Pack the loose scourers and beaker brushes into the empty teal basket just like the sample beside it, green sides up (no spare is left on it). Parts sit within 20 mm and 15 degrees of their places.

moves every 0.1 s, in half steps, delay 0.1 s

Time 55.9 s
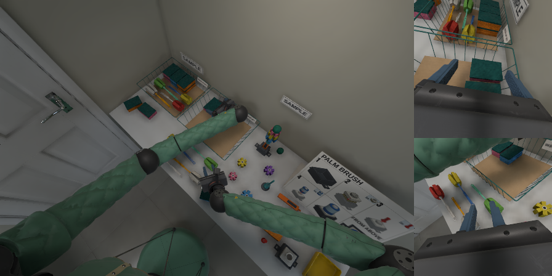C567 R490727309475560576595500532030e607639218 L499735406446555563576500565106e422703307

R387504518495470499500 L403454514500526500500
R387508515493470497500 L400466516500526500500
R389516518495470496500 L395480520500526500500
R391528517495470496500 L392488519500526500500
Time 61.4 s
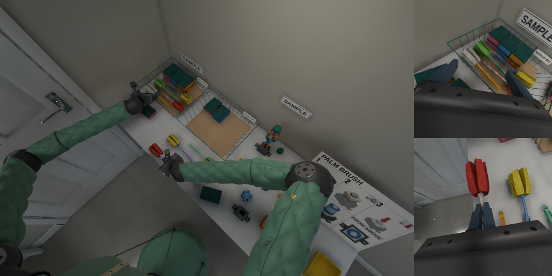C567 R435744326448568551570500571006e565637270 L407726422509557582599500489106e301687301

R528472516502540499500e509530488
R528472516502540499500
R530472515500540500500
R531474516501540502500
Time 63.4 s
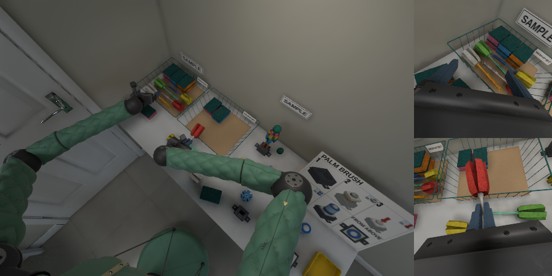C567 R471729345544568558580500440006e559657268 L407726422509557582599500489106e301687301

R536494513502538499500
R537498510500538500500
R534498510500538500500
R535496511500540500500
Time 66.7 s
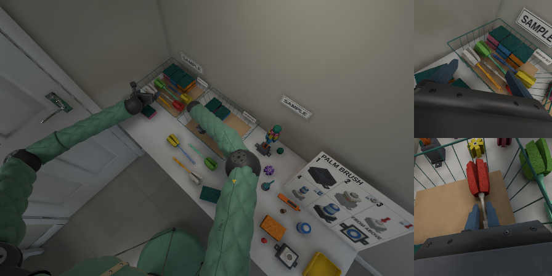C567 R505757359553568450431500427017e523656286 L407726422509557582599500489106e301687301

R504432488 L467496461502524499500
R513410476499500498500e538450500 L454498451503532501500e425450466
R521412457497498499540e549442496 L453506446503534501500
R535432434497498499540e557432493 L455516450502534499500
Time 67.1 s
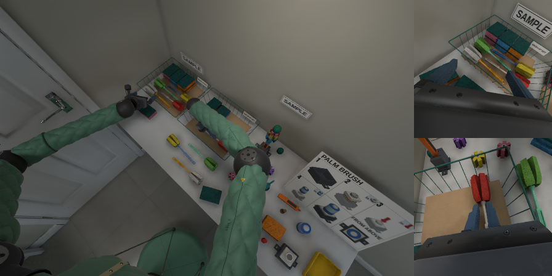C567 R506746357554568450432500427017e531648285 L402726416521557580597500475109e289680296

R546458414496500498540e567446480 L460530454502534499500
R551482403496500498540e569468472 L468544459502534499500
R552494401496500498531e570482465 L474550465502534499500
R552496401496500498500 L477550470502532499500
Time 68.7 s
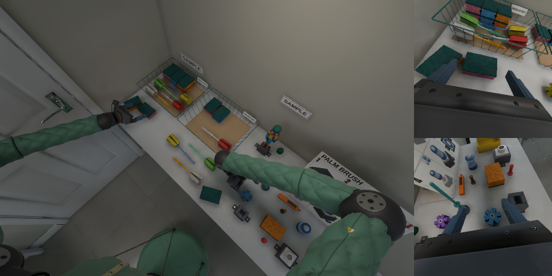C567 R546735279561560449436500423080e591623247 L389742401554554565577500436109e272662288

R550502402496498498500e540498443
R548510405496500498500e537508442
R542516416498500497500e535522441
R536528429498498497500e524530455
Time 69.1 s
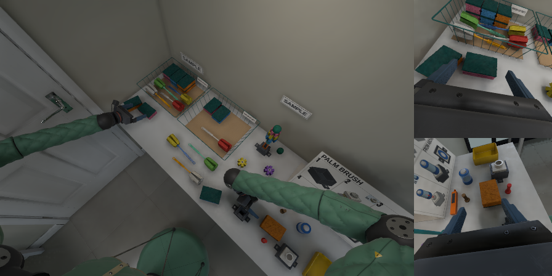C567 R556736259563558448437500423080e601622233 L389742401554554565577500436109e272662288

R525534452
R512524474499500498500
hold
R501498497
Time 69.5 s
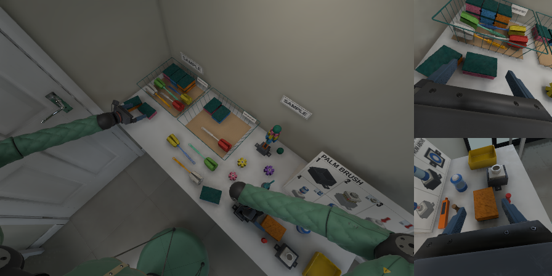C567 R562742248564556448437500422080e605627225 L389742401554554565577500436109e272662288

hold
hold
hold
R502500499
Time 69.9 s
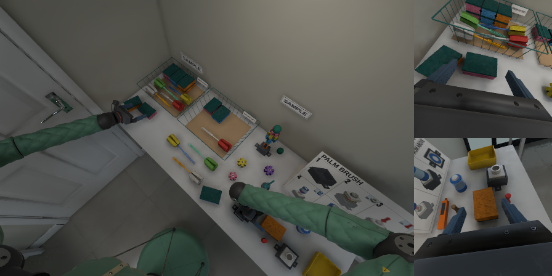C567 R562742248565556448437500422080e605627225 L389742401554554565577500436109e272662288

R502500499 L501496495
hold
hold
hold
L513516513
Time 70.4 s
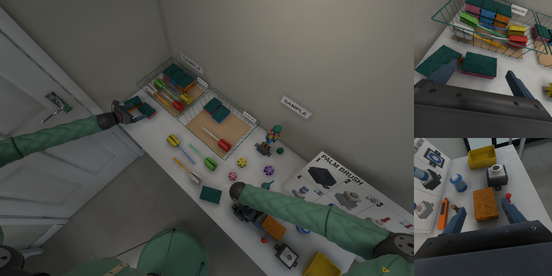C567 R562742248565556448437500422080e605627225 L389742401554554565577500436109e272662288

L524534532
L532542537
L528538534
L525532525
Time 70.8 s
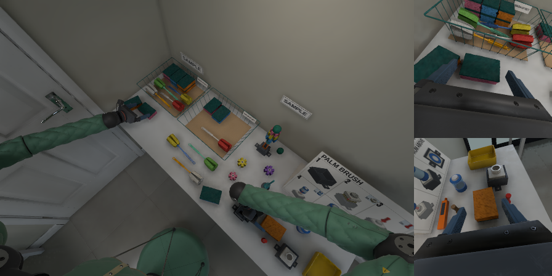C567 R562742248564556448437500422080e605627225 L393748407554554565577500436109e278668292

L519520519
L509510506500500500500
hold
hold
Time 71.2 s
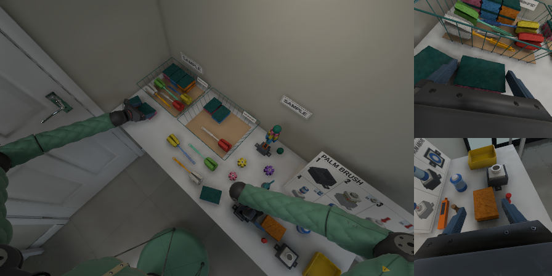C567 R562742248565556448437500422080e605627225 L397754411554554564577500436109e284672296

L501496497500500500460
L501496497500500500460
L501496497500500500460
L501498497500500500490
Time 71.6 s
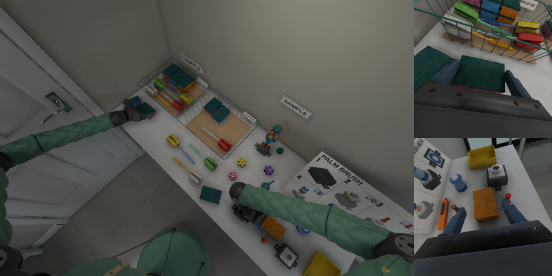C567 R562742248564556448437500422080e605627225 L397754411554554564577500436100e284672296

L501492497500500500490
L500474496500500500490
L501450497e496480509
L502434496
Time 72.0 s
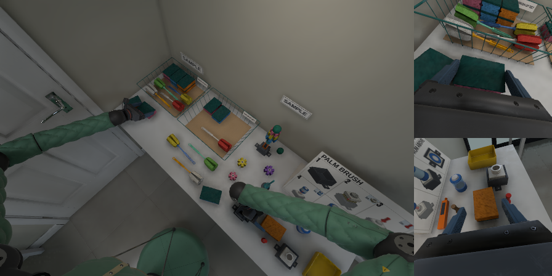C567 R562742248565556448437500422080e605627225 L397751411554555564577500436100e283671296

L502432496
L501452497
hold
hold
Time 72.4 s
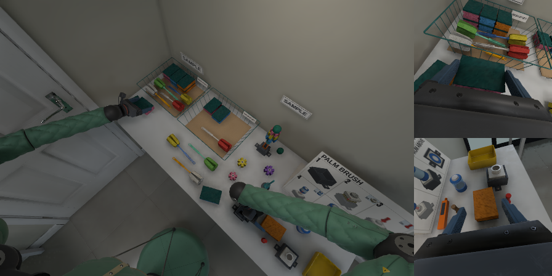C567 R562742248564556448437500422080e605627225 L397740411554555564577500436100e280664297

hold
hold
L514466496501496502500
L531438497501490502500
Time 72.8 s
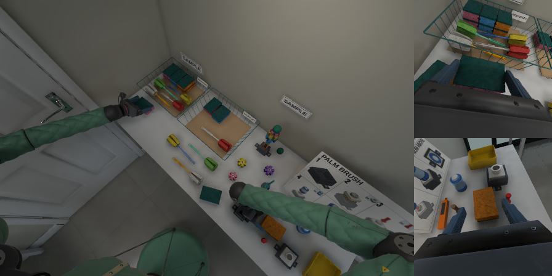C567 R562742248565556448437500422080e605627225 L397740412554555564577500436100e280664297

L554438500500478500500
L575454504502468499500
L588472505502462499500
L590484506500460500500
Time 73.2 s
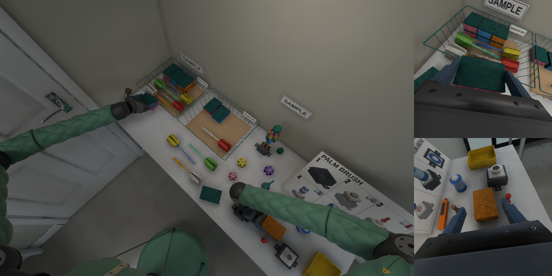C567 R562742248564556448437500422080e605627225 L410729412542554573587500450100e285670298

L592492505500458500500
L591494503502458499500
L590496501503460501500
L592496500501460502500
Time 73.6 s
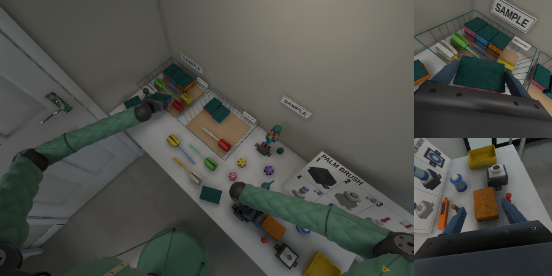C567 R562742248565556448437500422080e605627225 L428728414519554582597499478100e306690303

L592496500500460500500e656574525
L592496500500460500500
L593498499501460502500
L593496499501460502500
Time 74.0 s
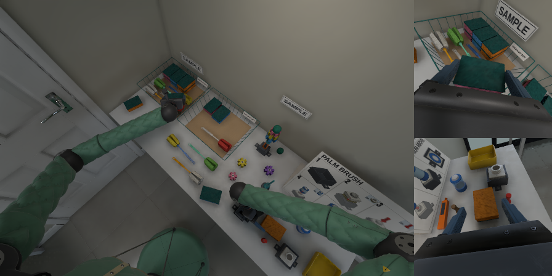C567 R562742248564556448437500422080e605627225 L447728415495555584600500506100e335705308

L593496499500460500500
L591496499500460500500
L591496496500460500500
L591498496500460500500
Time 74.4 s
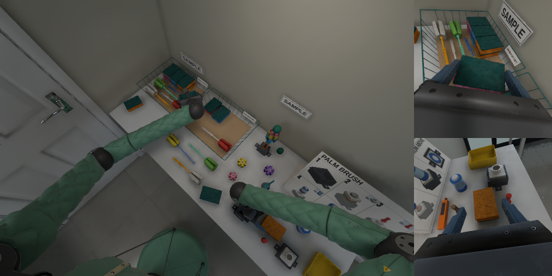C567 R563743248564556448437500422080e605627225 L467728415471555579594500535100e367710312

L590502497500460500500
L590504497500460500500
L588514495500462500500
L581524495502464499500
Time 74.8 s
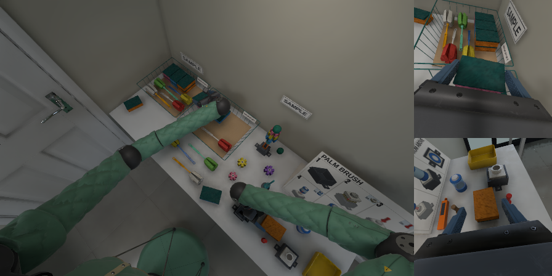C567 R563743248564556448437500422080e605627225 L486730415449554567580500561100e400706313

L560542494502474499500
L535556495500486500500
L512556497
L500540500499500498514
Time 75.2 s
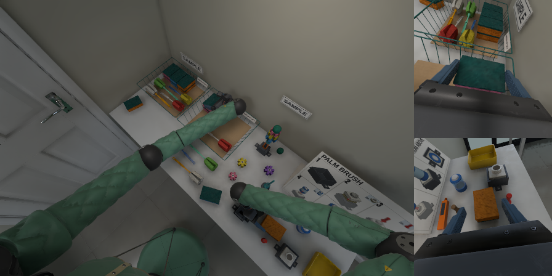C567 R563743248564556448437500422080e605627225 L498740414438554557568500573100e427698310

L495522499499502498506
L496504498
hold
hold
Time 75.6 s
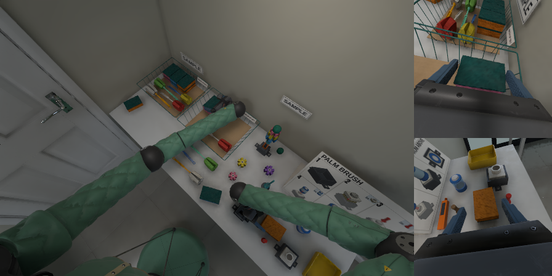C567 R563742248564556448437500422080e605627225 L498744414439554558569500573106e428698308

hold
hold
R513516487 L499472498
R528534473 L501448495
R538542465 L505428490
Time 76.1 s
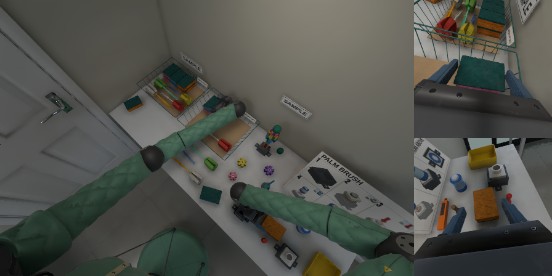C567 R564744247564556448437500422080e605628224 L498743414439554558569500573106e428698309

R533538470 L510424485
R527534474 L512422486
R517524482500500500500e501510497 L511434487
R509510492 L505462492
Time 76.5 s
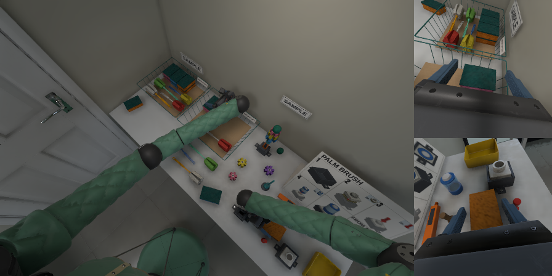C567 R571753241564556448437500422080e608632219 L501727412439554558569500572106e426696311

hold
hold
R497496499500500500460
R498496497500500500460
